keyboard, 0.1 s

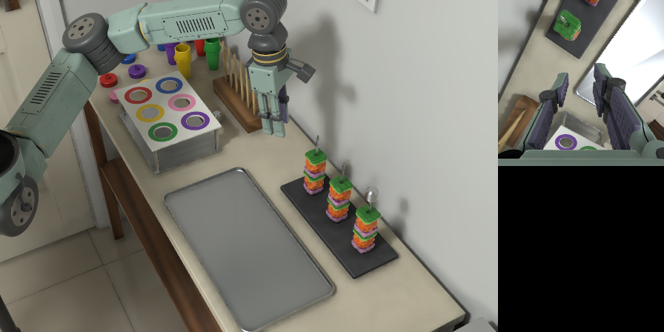R 53 848 989, 13 99 -6, -47 0 -88, 33. Base. Camera 1049, 0 70 71, 100 1 0

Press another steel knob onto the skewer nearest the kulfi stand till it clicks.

> a17 f2 w17 e1
